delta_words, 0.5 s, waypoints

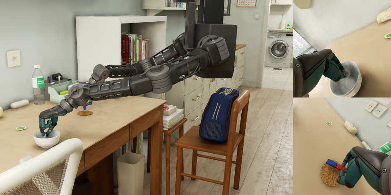R -353 540 1865, 0 100 0, -98 0 -21, 5, tips 17 31 107, 19 56 108, 7 45 63, -10 43 56. L -430 519 1368, -23 97 -10, 89 25 38, 0, tips 15 -39 124, 16 -54 125, 7 -45 63, -11 -43 56. Base. Camera 579, 0 25 97, 100 -1 0

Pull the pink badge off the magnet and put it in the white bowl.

R right 0 close 5t501504498i502490494m500500500r500499500 L down 20 tipaway 0t502483493i503517492m500500500r500500500 B500500500
